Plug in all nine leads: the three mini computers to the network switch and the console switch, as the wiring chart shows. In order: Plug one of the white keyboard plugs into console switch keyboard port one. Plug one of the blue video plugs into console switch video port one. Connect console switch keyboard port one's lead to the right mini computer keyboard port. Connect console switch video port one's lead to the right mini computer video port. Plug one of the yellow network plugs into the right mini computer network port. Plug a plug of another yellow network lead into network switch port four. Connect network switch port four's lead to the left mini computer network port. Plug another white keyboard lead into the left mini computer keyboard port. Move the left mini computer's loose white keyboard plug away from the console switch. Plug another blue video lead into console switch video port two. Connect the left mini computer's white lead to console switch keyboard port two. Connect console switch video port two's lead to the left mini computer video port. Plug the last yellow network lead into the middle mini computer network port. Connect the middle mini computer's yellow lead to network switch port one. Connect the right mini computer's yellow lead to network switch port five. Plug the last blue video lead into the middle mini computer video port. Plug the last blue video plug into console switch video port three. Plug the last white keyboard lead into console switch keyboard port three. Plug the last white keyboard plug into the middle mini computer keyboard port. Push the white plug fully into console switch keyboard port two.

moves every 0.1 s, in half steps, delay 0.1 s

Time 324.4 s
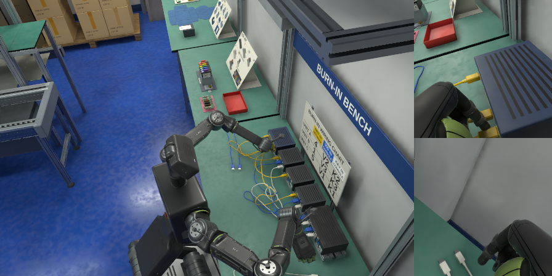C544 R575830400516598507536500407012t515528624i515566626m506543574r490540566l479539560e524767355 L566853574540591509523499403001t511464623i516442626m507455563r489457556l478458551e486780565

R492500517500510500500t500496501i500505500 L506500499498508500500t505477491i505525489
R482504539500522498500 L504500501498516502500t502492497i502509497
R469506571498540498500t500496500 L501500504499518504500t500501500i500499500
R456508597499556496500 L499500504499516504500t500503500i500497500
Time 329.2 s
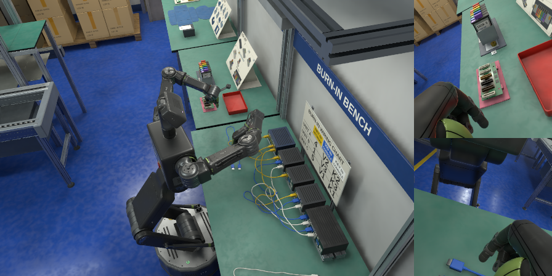C544 R516841570499596471400499502019t515523624i515570626m506543574r490540566l479539560e523781517 L486830661516598506537500407009t515470624i515436625m506457574r490459566l479461560e418768660

hold
hold
hold
R499516494e502520502
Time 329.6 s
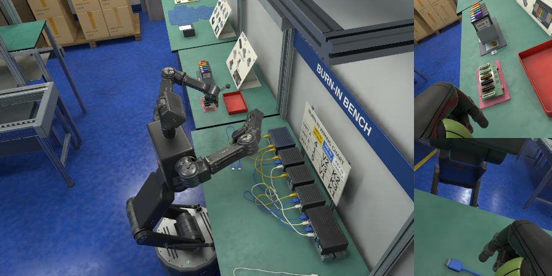C544 R516841571499596471400499502019t515523624i515570626m506543574r490540566l479539560e523781518 L486830661516598506538499407009t515470624i515436625m506457574r490459566l479461560e417768660

R500536492e504540499
R502558490e501552494
R502570492500502498500e499556496
R499560494e497550503
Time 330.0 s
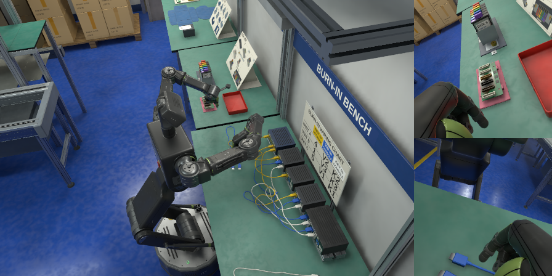C544 R516853569499596471400500503019t515523624i515570626m506543574r490540566l479539560e524791517 L486830661516598506537500407009t515470624i515436625m506457574r490459566l479461560e418768660

R499536496e495534503
R498514498
L498498498
hold
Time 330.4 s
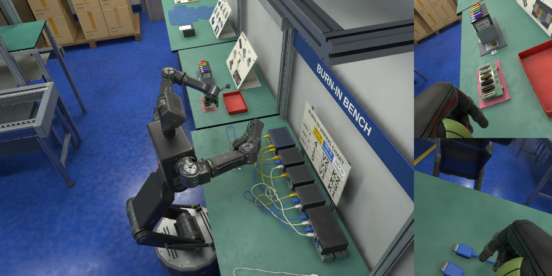C544 R516858569499596471400500503019t515523624i515570626m506543574r490540566l479539560e524796517 L486830661516598506537500407009t515470624i515436625m506457574r490459566l479461560e417768660

hold
R498502491500502500500t500501500i500498500
R496510483500504500500i499499500
R494524470502506500500
R494532462502508500500
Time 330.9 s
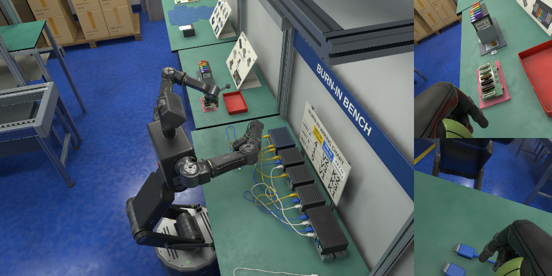C544 R516859568499596471400500504018t515524624i515569626m506543574r490540566l479539560e524796515 L486830661516598506537500407009t515470624i515436625m506457574r490459566l479461560e417768660

R496530471500508500500
R497522485
R497518493
R498516498 L498498500
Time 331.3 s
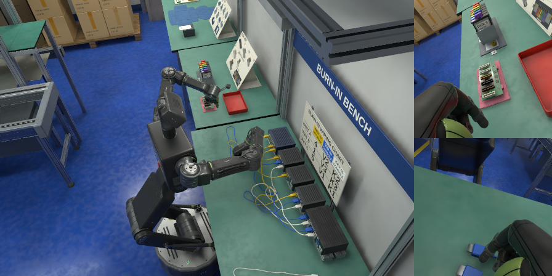C544 R515866562497596471400500509017t515524624i515570626m506543574r490540566l479539560e527799509 L486830661516598506537500407009t515470624i515436625m506457574r490459566l479461560e417768660

R500512498
R500506498
R499502496 Li501500500
hold
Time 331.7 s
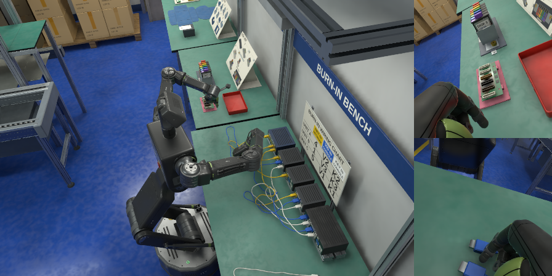C544 R515868562497596471400500509017t515524624i515570626m506543574r490540566l479539560e526801509 L486830661516598506537500407009t515470624i515436625m506457574r490459566l479461560e417768660

hold
R498500498t500504500i500494500 Li499500500
hold
Rt500504500i501493500
Rt500504500i501492499
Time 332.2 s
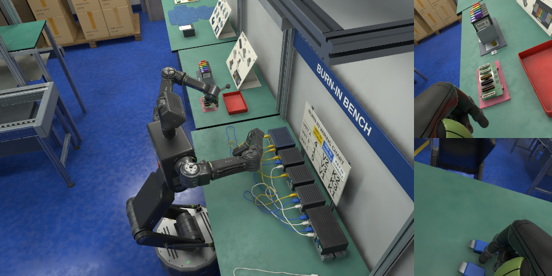C544 R515868563497596471400500509014t515527624i515568626m506543574r490540566l479539560e526801509 L486830661516598506537500407009t515470624i516436625m506457574r490459566l479461560e417768660

Rt500504500i501492499
Rt500504500i501493500
Rt500501499i500497499
Rt500507498i501493497m500500498r500500499l500500499
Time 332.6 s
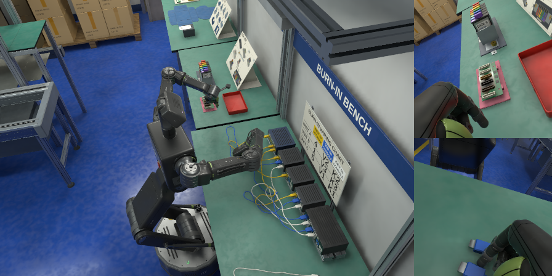C544 R515868563497596471400500509008t515529625i515561626m506543574r490540566l479539560e526801509 L486830661516598506537500407009t515470624i515436625m506457574r490459566l479461560e418768660

Rt501513496i502488495m500500497r500500497l500500497
Rt501515496i502487496l501500497
Rm500500497r500500497
Rt501514496m500500497r500500497l501501497
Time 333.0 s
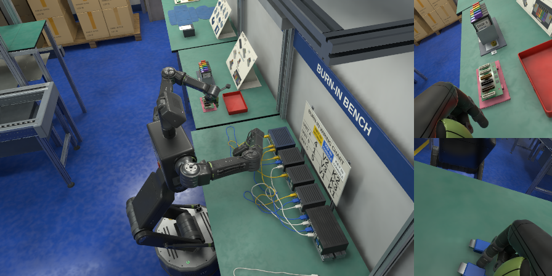C544 R515868563498596471400500509007t515530624i516560625m506543571r490540563l479539557e526801509 L486830661516598506537500407009t515470624i515436625m506457574r490459566l479461560e417768660

Rm500500497
Rm500500497r500500497l500500498
R497498497t502517495i503485494m500500497r500500497l500500498
R497492497t502521493i503481492m500500497l500500498
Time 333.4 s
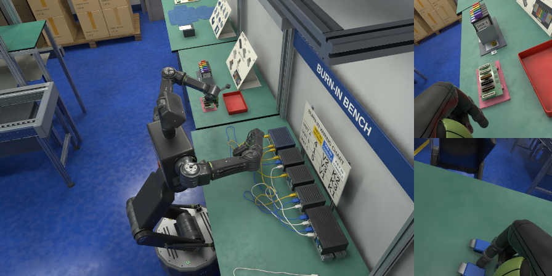C544 R515868562498596471400500509007t515530624i516560625m507544567r491540559l479540554e526801509 L486830661516598506537500407009t515470624i515436625m506457574r490459566l479461560e417768660

R499482496t502519494i503483493m500500497r500501498l500501498
R497462493500498500500t502512497i502490497m500500497
R493442486500496500500t501510498i501492498m500501498r499501499l500501499
R484426472500496500500m500501498r499501499l500501499
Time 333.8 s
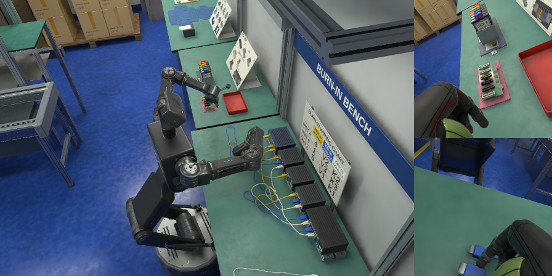C544 R514861561498596471400500507007t515530624i516560625m507544564r490541557l479541552e528796507 L486830661516598506537500407009t515470624i515436625m506457574r490459566l479461560e417768660

R476422458500496500500i501491497m500501499
R470434440500496500500t501510497i502489496r500501499l500501499
R465448427500498502500t501513496i502487495r500502499
R462456420t502515495i503485494
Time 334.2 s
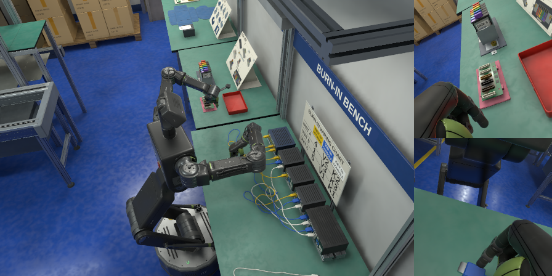C544 R509848551500596471400501504008t515530624i516560625m507545563r490542556l478542551e531789497 L486830661516598506537500407009t515470624i515436625m506457574r490459566l479461560e417768660

R462462420500500502500t502518494i503484494
R460468418500494502500t502520494i503482493
R457474415500486502500t502521493i503479492
R457480413500474502500
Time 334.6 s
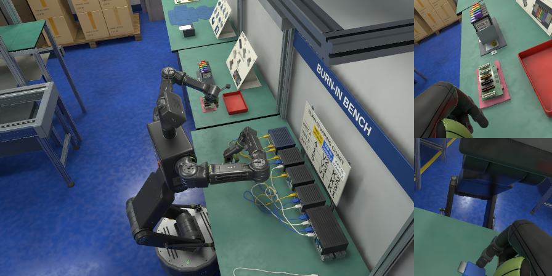C544 R500840532501596471400501499007t515531624i516560625m507545563r490543556l478542551e532783477 L486830661516598506537500407009t515470624i515436625m506457574r490459566l479461560e417768660

R460484412500464502500
R470486410500454502500
R484488413498446502500
R508492434498440502500
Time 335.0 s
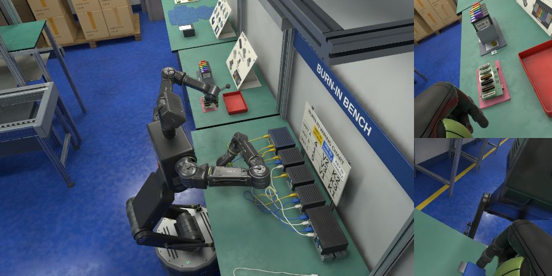C544 R494837513510596473406500466007t515531624i516560625m507545563r490543556l478542551e531781467 L486830661516598506537500407009t515470624i515436625m506457574r490459566l479461560e417768660

R531494460500434500500e500476510
R553494481500430500500e498450526
R569496492500430500500e493434531
R578498498498430500500e490432528
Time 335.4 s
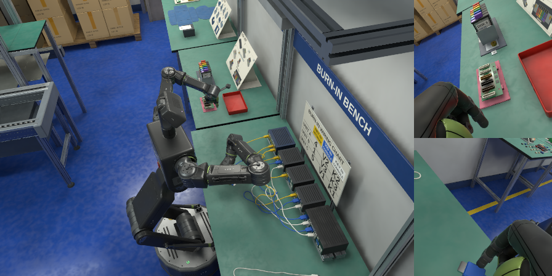C544 R503837508521596480429501429007t515531624i516560625m507545563r490543556l478542551e531776469 L486830661516598506537500407009t515470624i515436625m506457574r490459566l479461560e418767660

R582496501498430500500e485430523
R587498504500438500500e485446511
R591502505500446500500e493476496
R595506506500454500500e498498489
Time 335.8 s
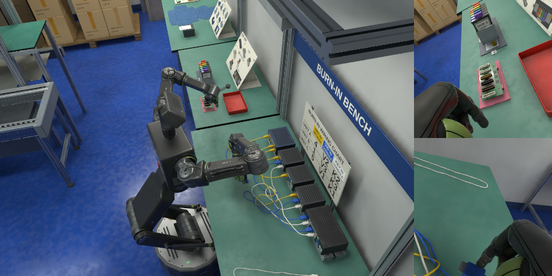C544 R521837509527596492470500404007t515531624i516560625m507545563r490543556l478542551e528762473 L485830661516598506537500407009t515470624i515436625m506457574r490459566l479461560e417768660

R594508508500460498500e501504488
R594510510500462498500e501506488
R592514510500464500500e502510490
R584536510501470504500e506522499
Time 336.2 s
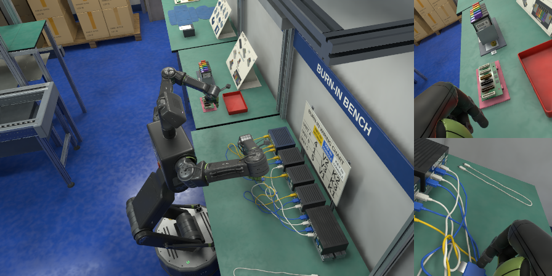C544 R544839511528596500503499400007t515531624i516560625m507545563r490543556l478542551e528763470 L486830661516598506537500407009t515470624i515436625m506457574r490459566l479461560e417768660

R573560512502478511500e512536511
R558560508500488508500e514546513
R544544505e510540508
R530526504
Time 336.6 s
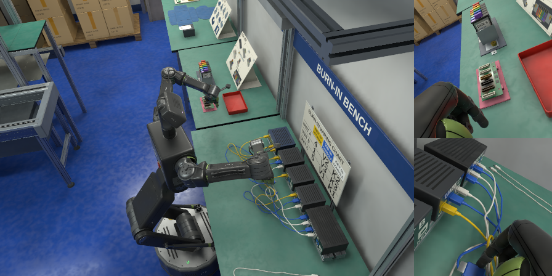C544 R557851514522597503513500401007t515531624i516560625m507545563r490543556l478542551e530771472 L486830661516598506537500407009t515470624i515436625m506457574r490459566l479461560e417768660

R518514504
Rt501518494i503483493
R500500498t501511497i502489496
Rt501509497i502491497
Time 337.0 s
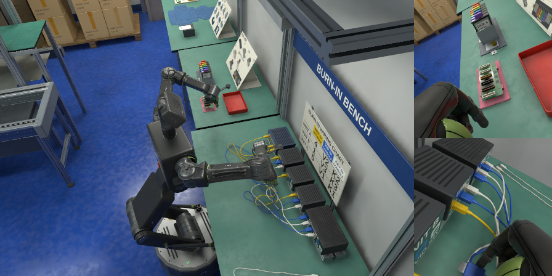C544 R559853514523597503513500401007t515530624i516560625m507545563r490543556l478542551e531773473 L486830661516598506537500407009t515470624i515436625m506457574r490459566l479461560e417768660

hold
R500498498i501491497
R506498499500498498500
R512498501
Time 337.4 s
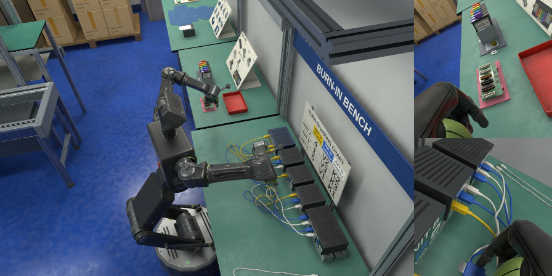C544 R560853514523597503514500401008t515530624i516560625m507545563r490543556l478542551e531773473 L486830661516598506537500407009t515470624i515436625m506457574r490459566l479461560e417768660

R522498503501496496500
R534498503501494494500
R540496504501494494500
R538496504501496494500
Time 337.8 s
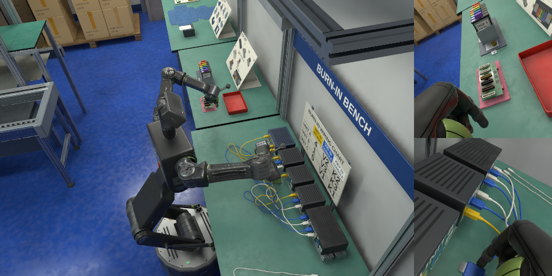C544 R566852515526597505517500401008t516530624i516560625m507545563r490543556l478542551e531773474 L486830661516598506537500407009t515470624i515436625m506457574r490459566l479461560e417768660

R528498502
R518498502501498496500
R512498501
R508498500
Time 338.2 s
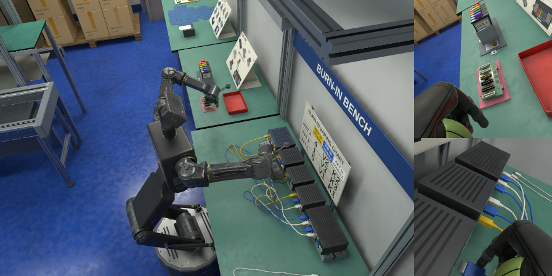C544 R572852517528596506519500402008t516530624i516560625m507545563r490543556l478542551e531774475 L486830661516598506537500407009t515470624i515436625m506457574r490459566l479461560e417768660

R506498499
R506498499
Rt501510498i502490497
R504498499t501513497i502487496
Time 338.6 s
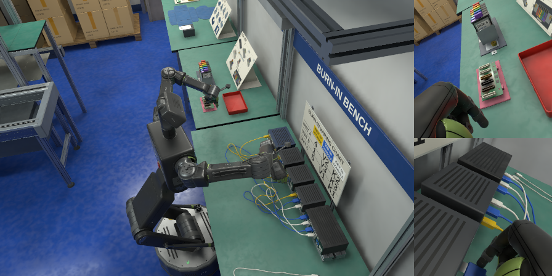C544 R573852517528596505519500402008t515530624i516560625m507545563r490543556l478542551e531774476 L485830661516598506537500407009t515470624i515436625m506457574r490459566l479461560e417768660

Rt502515496i503486495
Rt503516495i503485494
Rt504518494i503483493
Rt504520493i502481492
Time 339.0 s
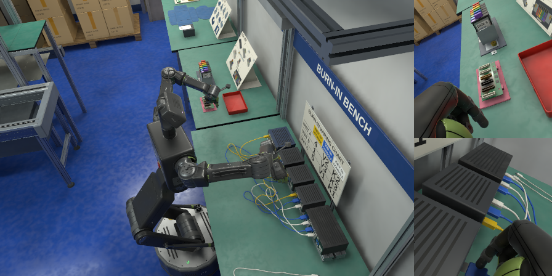C544 R573852517528596505519500402005t514532624i517558625m507545563r490543556l478542551e531774476 L486830661516598506537500407009t515470624i515436625m506457574r490459566l479461560e417768660

hold
R500498498t504517494i503485494
Rt505520492i504481492
R498498498
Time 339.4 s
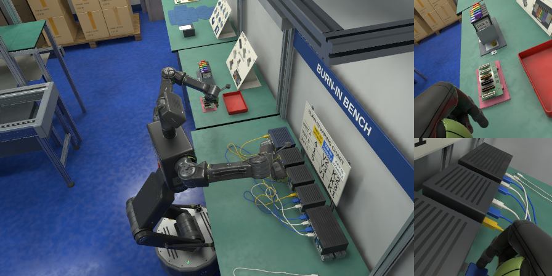C544 R573852517528596505519500402005t514532624i517559625m507545563r490543556l478542551e531774476 L486830661516598506537500407009t515470624i515436625m506457574r490459566l479461560e417768660

R495498497t504520493
R492498498
R486498497500502500500
R482500496t504517494i499483493
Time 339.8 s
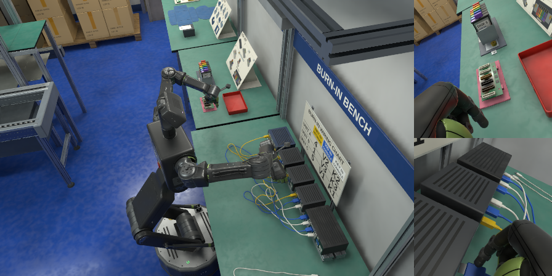C544 R572852517528596505518500402006t514531624i520559625m507545563r490543556l478542551e531774475 L486830661516598506537500407009t515470624i515436625m506457574r490459566l479461560e417768660

R483498494500502500500t505511497i498489496
R487498495500502500500t505509498i498492497
R492498498
Rt501510498
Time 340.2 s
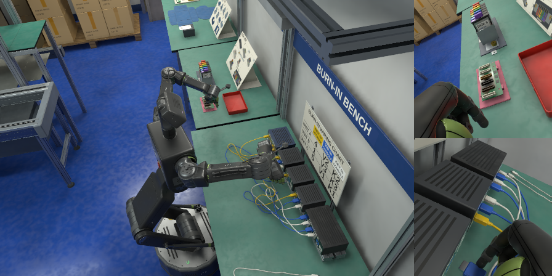C544 R569852516529596505517500401008t518530624i516560625m507545563r490543556l478542551e531774475 L486830661516598506537500407009t515470624i515436625m506457574r490459566l479461560e417768660

hold
R498498498
hold
Rt499510497
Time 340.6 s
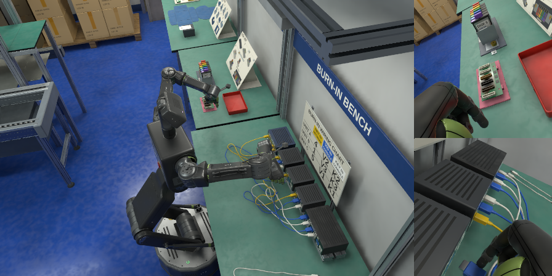C544 R569852516528596505517500401008t518530624i516560625m507545563r490543556l478542551e531774475 L486830661516598506537500407009t515470624i515436625m506457574r490459566l479461560e417768660

R498498498500498500500
R500498498498494498500
R503500497497488495500
R503500497497482495500
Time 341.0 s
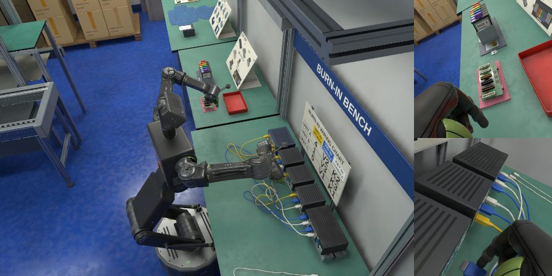C544 R570852516529595505520499402008t517530624i515561625m507545563r490543556l478542551e531773475 L486830661516598506537500407009t515470624i515436625m506457574r490459566l479461560e417768660

R502498498497480493500
R502498498497480493500
R505498497497482493500
R505498497499486494500
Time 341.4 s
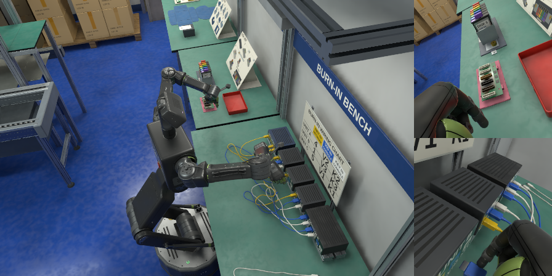C544 R571852516533594507535495407008t517530624i515561625m507545563r490543556l478542551e531772473 L486830661516598506537500407009t515470624i515436625m506457574r490459566l479461560e417768660

R506498499
R508498500500498500500
R508498500e502514498
R506500499e503518497
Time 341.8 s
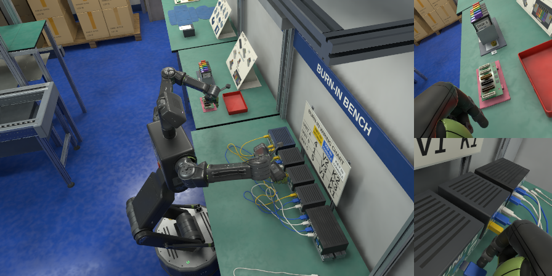C544 R573852517534594508538494408008t517530624i515561625m507545563r490543556l478542551e531773472 L486830661516598506537500407009t515470624i515436625m506457574r490459566l479461560e417768660

R504500499t499509497e501512494
R504498499
hold
hold
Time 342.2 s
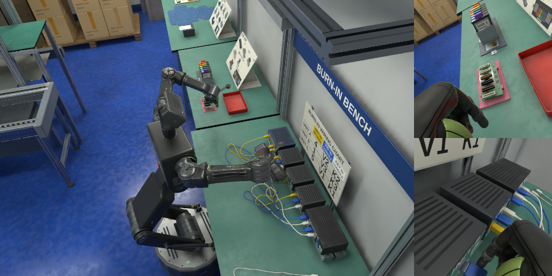C544 R573852517534594508538494408008t515530624i516561625m507545563r490543556l478542551e531775471 L486830661516598506537500407009t515470624i515436625m506457574r490459566l479461560e417768660

Rt501512497i502488497
Rt501514496i502486495
Rt502519494i503481493
Rt504528489i506472487
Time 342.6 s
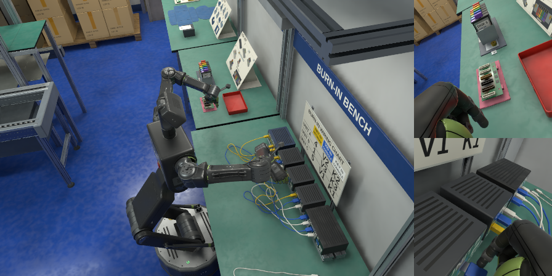C544 R574852517534594508538494408007t515531624i516560625m507545563r490543556l478542551e531775471 L486830661516598506537500407009t515470624i515436625m506457574r490459566l479461560e417768660

R500498500t504532486i506468484
R502498502500502498500t504532486
R505498503500504498500t504532486
R507498506500506498500i506467483
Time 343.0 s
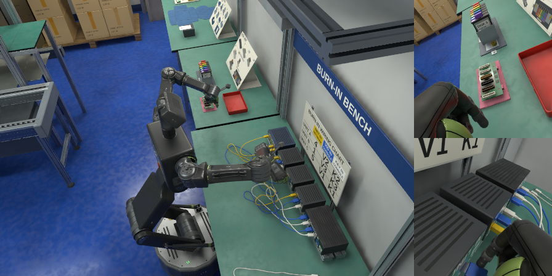C544 R574852517535593508537494407006t514532623i516560625m507545563r490543556l478542551e531775472 L486830661516598506537500407009t515470624i515436625m506457574r490459566l479461560e417768660

R509498506500506498500
R511500506503504497500
R512500509503504497500t509531486
R512500509503506497500
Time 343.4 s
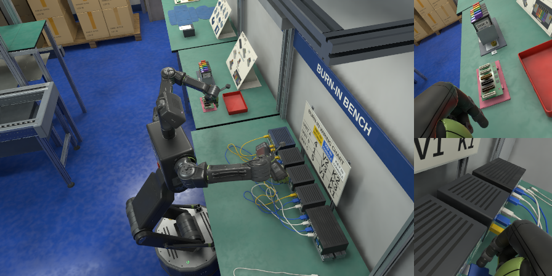C544 R575852517536593506533494406005t510533623i516561625m507545563r490543556l478542551e531776474 L485830661516598506537500407009t515470624i515436625m506457574r490459566l479461560e418768660

R510500510500506498500
R510500512500504498500t513529487
R510500512503504497500
Rt515528488
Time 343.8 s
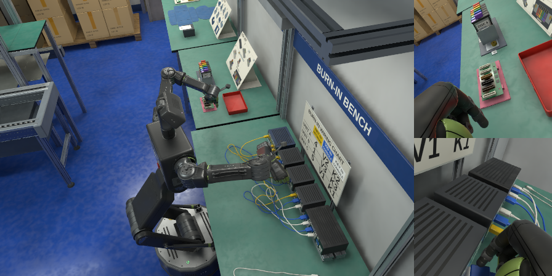C544 R576852517538593504527493404003t507535622i516562626m507545563r490543556l478542551e532776476 L485830661516598506537500407009t515470624i515436625m506457574r490459566l479461560e418768660

Rt510528488
hold
hold
R506500511
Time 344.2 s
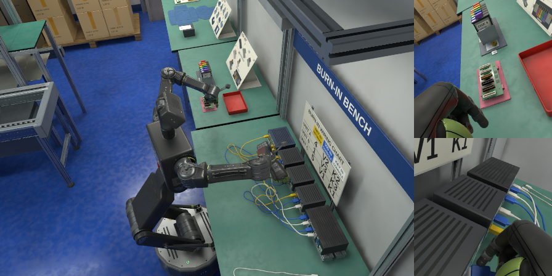C544 R576852517538592504527493404003t506536621i516562626m507545563r490543556l478542551e532776476 L485830661516598506537500407009t515470624i515436625m506457574r490459566l479461560e418768660

R500500510502496500500
R492500507502494500500t513527489
R487500505502492502500
R481500502502490502500
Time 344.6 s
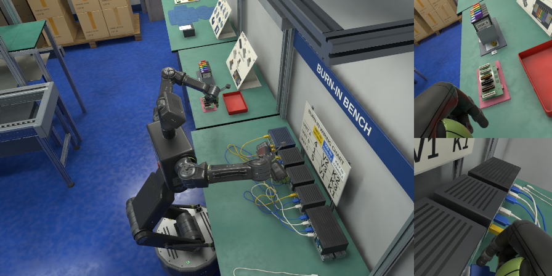C544 R575852517538593505529493404003t508535622i516562626m507545563r490543556l478542551e532776475 L486830661516598506537500407009t515470624i515436625m506457574r490459566l479461560e418768660

R478498499500490502500
R477498491500494502500t509528488i505470485
R480498489500494502500t508520493i503478491m500501499r500501499
R485498493t508513496i502485494
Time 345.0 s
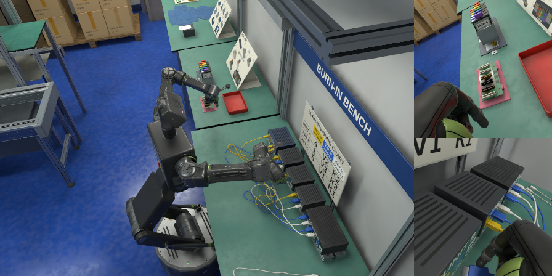C544 R570852517536593507535494407005t509533623i517561626m507545563r490543556l478542551e531775472 L485830662516598506538500407009t515470624i515436625m506457574r490459566l479461560e417768660

R491498494500496502500t507513496
hold
Rt503515496i501485495
hold
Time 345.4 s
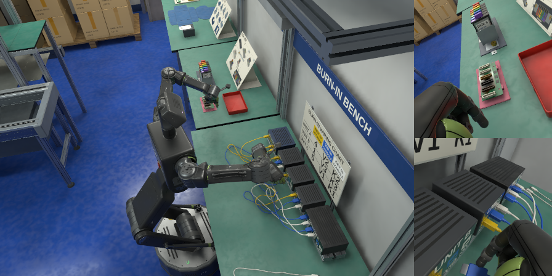C544 R569852516535594508537494407007t512531623i516561625m507546562r490544555l478542551e531775471 L486830661516598506537500407009t515470624i515436625m506457574r490459566l479461560e417768660

hold
R498498500t501516495m500499501
Rt501511496i502488496
Rt501509497i502490497
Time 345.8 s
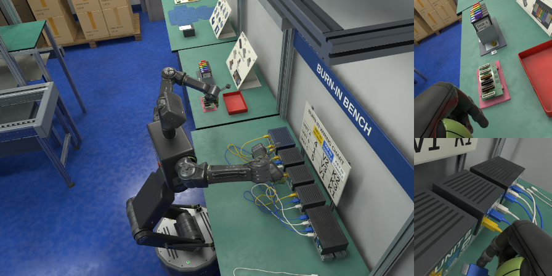C544 R569852516535594507537494407006t511532624i516561625m507545562r490544555l478542551e531775471 L486830661516598506537500407009t515470624i515436625m506457574r490459566l479461560e417768660

R498498498t501507498i501491497
Ri501493498
Rr500499501l500500501
Rt502506499i501494499m500500501
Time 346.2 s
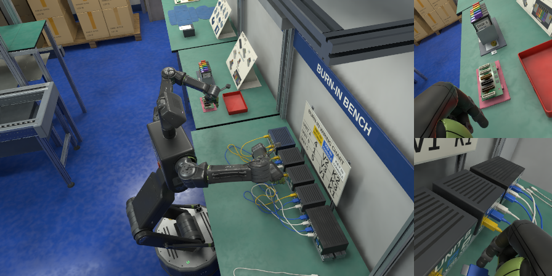C544 R569852516535594507537494407007t511531623i516561625m507545563r490543555l478542551e531775471 L486830661516598506537500407009t515470624i515436625m506457574r490459566l479461560e417768660

Rm500500502r500499502l501499501
Rt502505499l501499501
Rm500500502l501499501
Rr500500501l500500501
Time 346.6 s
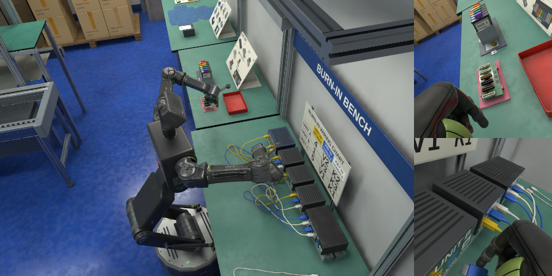C544 R569852516535594507537494407008t512530624i516561626m507545565r490542557l479541552e531775471 L486830661516598506537500407009t515470624i515436625m506457574r490459566l479461560e417768660

Ri500494498l500500501
hold
Rt501505499m500500501r500499501
hold
